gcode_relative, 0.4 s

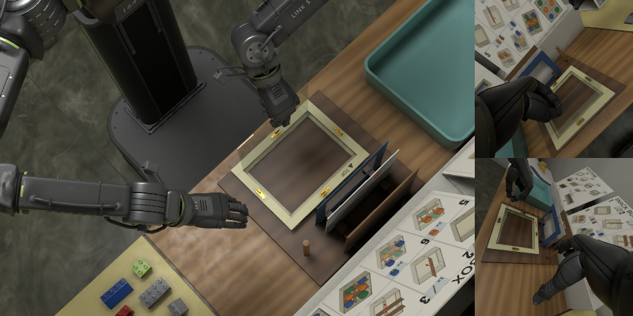R 498 -209 217, 0 0 -100, 57 82 0, 81, tips 13 -10 103, 18 89 104, 3 90 105, -11 90 102, -24 88 86. L 416 17 166, -14 0 -99, -98 13 14, 0, tips 12 -34 105, 20 -46 105, 5 -44 106, -9 -35 48, -18 -35 44. Base. Camera 860 -317 1457, -31 16 -94, 68 73 -10

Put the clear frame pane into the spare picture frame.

T2 G91 G1 X14.5 Y0.2 Z-5.5 A0.1 B3.8 C-0.1 S0.0
